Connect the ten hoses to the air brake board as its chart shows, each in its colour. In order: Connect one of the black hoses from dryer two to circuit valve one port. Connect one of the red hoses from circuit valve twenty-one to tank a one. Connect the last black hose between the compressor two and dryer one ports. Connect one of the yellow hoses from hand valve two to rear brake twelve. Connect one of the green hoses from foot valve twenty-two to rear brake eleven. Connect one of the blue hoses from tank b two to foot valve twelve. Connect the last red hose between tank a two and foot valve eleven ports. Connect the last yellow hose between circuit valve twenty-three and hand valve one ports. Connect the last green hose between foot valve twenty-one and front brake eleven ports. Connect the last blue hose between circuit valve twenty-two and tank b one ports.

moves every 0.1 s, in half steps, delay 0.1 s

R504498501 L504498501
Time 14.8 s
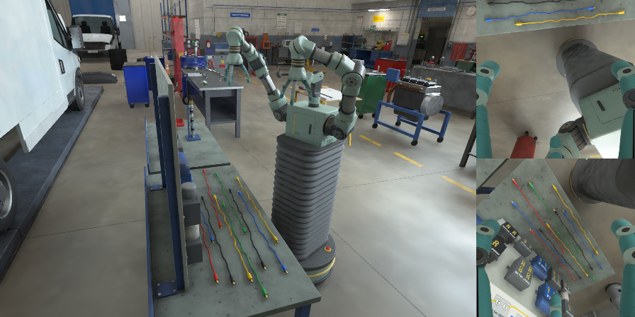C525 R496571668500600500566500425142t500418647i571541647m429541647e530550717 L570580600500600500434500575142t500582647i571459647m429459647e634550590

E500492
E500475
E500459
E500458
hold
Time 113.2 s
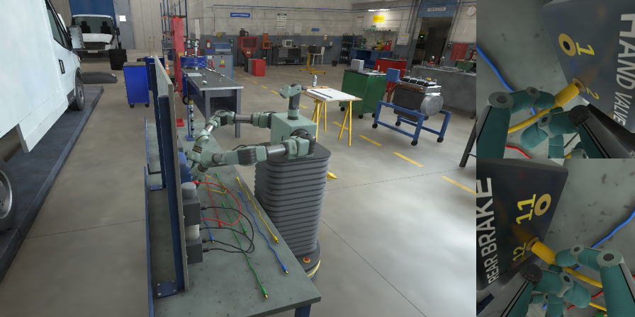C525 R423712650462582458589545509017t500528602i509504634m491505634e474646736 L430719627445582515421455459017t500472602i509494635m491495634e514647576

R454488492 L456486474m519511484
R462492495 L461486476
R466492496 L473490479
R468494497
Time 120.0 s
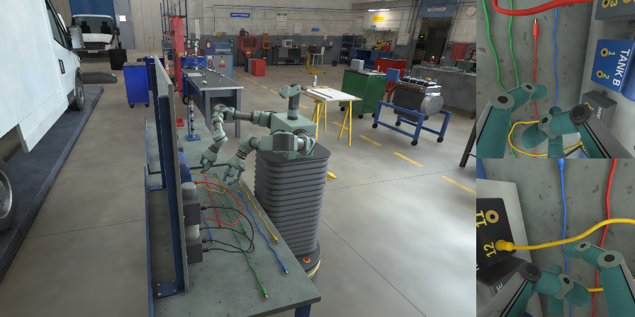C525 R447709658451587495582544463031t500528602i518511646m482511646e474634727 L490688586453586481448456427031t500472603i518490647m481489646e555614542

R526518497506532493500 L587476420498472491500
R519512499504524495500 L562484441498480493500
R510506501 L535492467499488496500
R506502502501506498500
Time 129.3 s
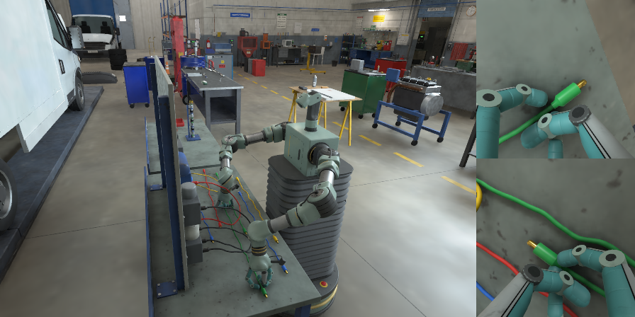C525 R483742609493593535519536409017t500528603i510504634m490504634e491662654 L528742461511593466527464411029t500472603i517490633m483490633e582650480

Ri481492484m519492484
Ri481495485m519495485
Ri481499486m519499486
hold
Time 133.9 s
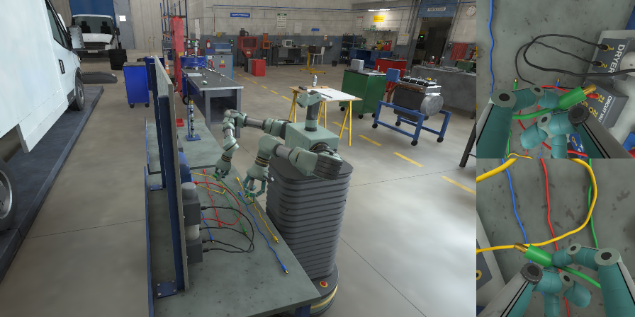C525 R473712635468594511583533456015t500528603i509499632m491499632e493634695 L515671522469593480458467415015t500472603i509501632m491501632e583615485

B505481500
B509464500
B512451500
B513444500
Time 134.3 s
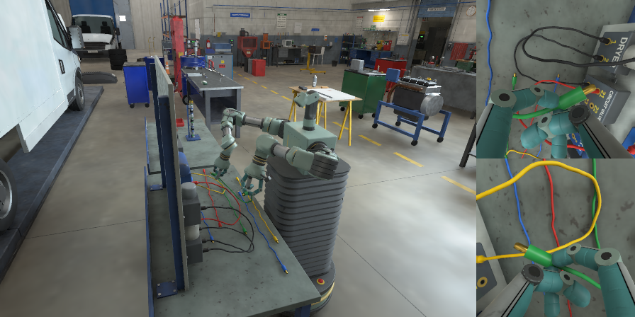C525 R469711641468594511583534456015t500528603i509499632m491499632e489634701 L511671529468593481458468415015t500472603i509501632m491501632e579615491

B513444500
B512451500
B509464500
B505481500
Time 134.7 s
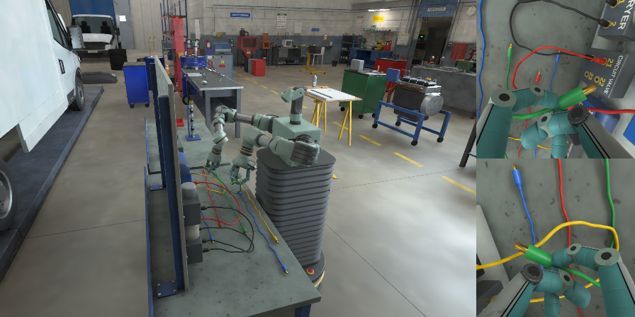C525 R457712663469594510583532455015t500528603i509499632m491499632e478634720 L498670551469593479458467416015t500472603i509501632m491501632e568615510

hold
hold
hold
hold
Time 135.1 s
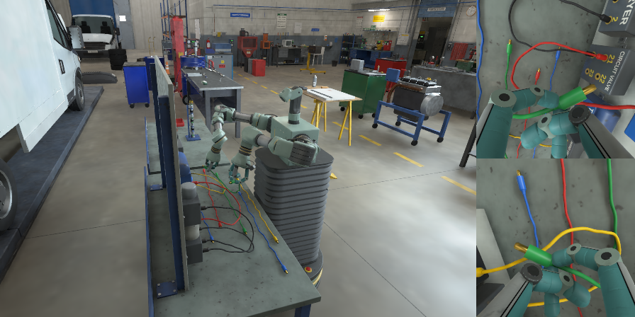C525 R456712663468594511583533456015t500528603i509499632m491499632e475634724 L498671551468593480458468415015t500472603i509501632m491501632e567616514

hold
hold
hold
hold
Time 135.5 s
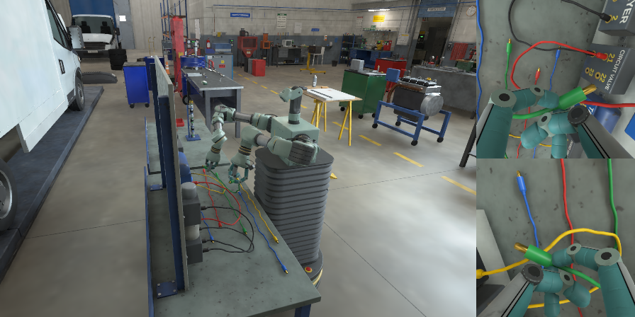C525 R456712664468594511583533455015t500528603i509499632m491499632e475634725 L497671552469593480458467415015t500472603i509501632m491501632e566615514

hold
hold
hold
hold
R494496505500494500500 L492492514500504500500
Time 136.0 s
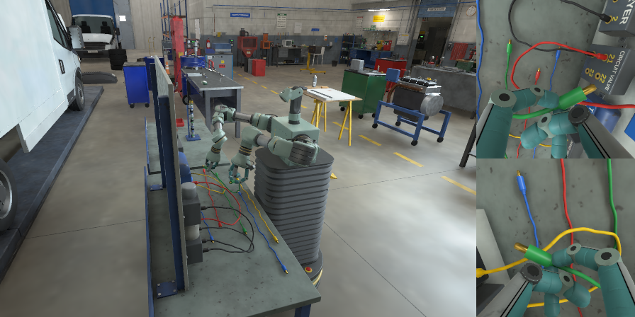C525 R456712664468594511583533456015t500528603i509499632m491499632e475634724 L497671552469593480458467415015t500472603i509501632m491501632e566615514

R487494509500488500500 L477488529501510502500
R470490518498478499500 L450480554503522503500
R455488524498468499500 L428476579505530506500
R445486529496460499500 L407474600507538506500
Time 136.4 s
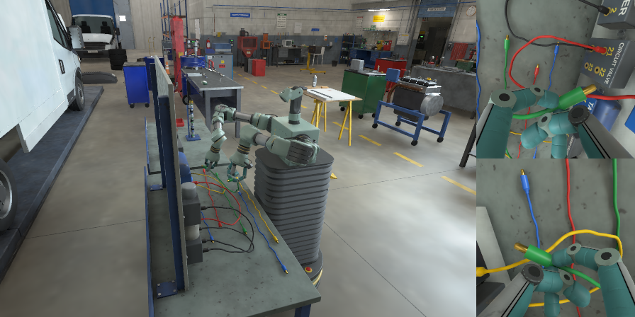C525 R454711665468594509586533460015t500528603i509499632m491499632e476634726 L494670555467593482454468417015t500472603i509501632m491501632e563614516

R441486530496454501500 L397474613507542506500
R441488530496452501500 L393478618508544507500
R444490527498450501500 L394480623508546507500
R447494522498452499500 L398484624508546507500e403506573
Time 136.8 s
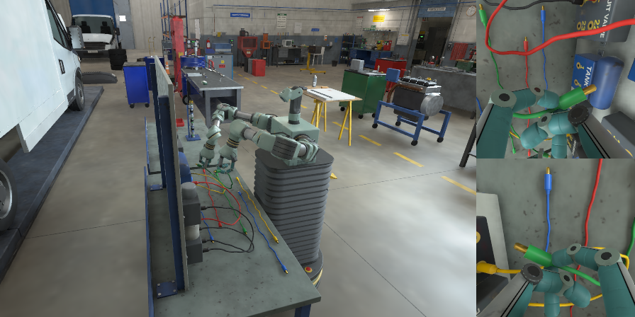C525 R445710669467595500593532480015t500528603i509499632m491499632e479634735 L478666572462592493438469428015t500472603i509501632m491501632e548613524

R449496518498452499500 L401490627508546507500e403510579
R451500510498454499500 L404500630511544505500e407520581
R451502504498456499500 L409510629511544505500
R455508491498462499500 L411524622510540503500
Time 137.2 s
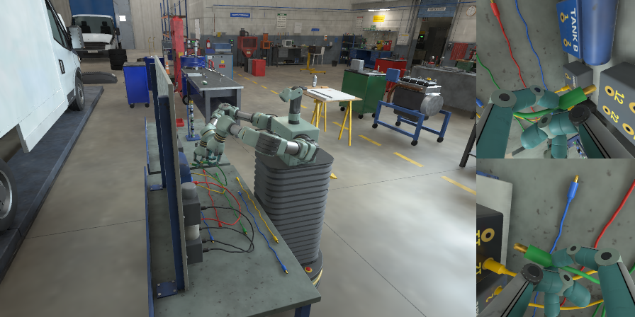C525 R436710672469595490595531505015t500528603i509499632m491499632e481635740 L461664593459591507423470444015t500472603i509501632m491501632e533614536

R458512481498470499500 L416532606509534505500
R468512476498480499500 L431532577505524504500
R477510479500488500500 L450526550505516504500
R490504484 L472514525
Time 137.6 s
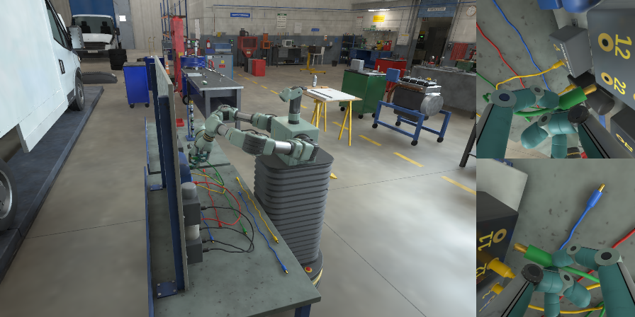C525 R428712670473595484592531523015t500528603i509499632m491499632e480637738 L447669611461590520413471460015t500472603i509501632m491501632e520620549

hold
hold
hold
hold
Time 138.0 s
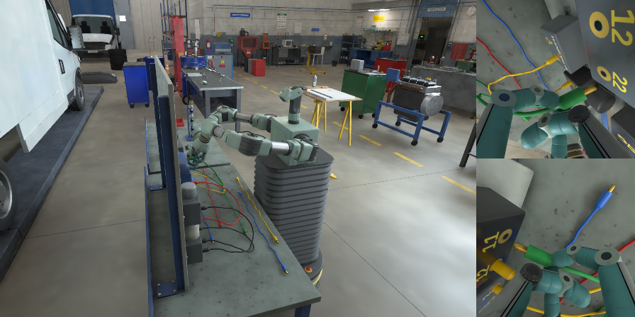C525 R427713668473595483592531525015t500528603i509499632m491499632e479638736 L443671615461589522412471462015t500472603i509501632m491501632e517622553

hold
hold
L503498497
R503496497 L506498495
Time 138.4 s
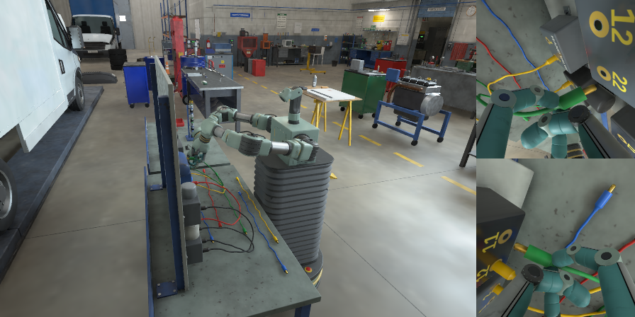C525 R427713668473595483592531525015t500528603i509499632m491499632e479638736 L443671615461589522412471462015t500472603i509501632m491501632e517622553

hold
hold
hold
hold
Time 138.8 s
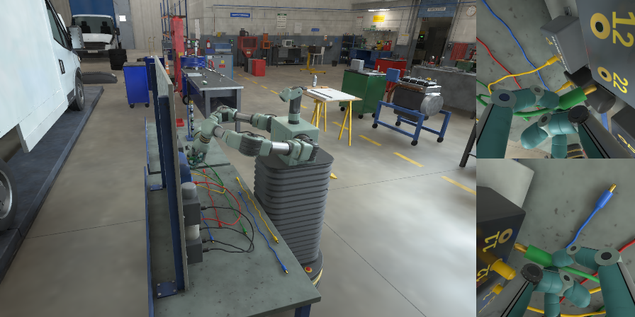C525 R427713668473595483592531525015t500528603i509499632m491499632e479638736 L443671614461589522412471462015t500472603i509501632m491501632e517622552

R489508488 L484508499
R477518479 L465516500
R473520473 L458520502
R476516476 L466514502
R484506485 L479506500500500500500
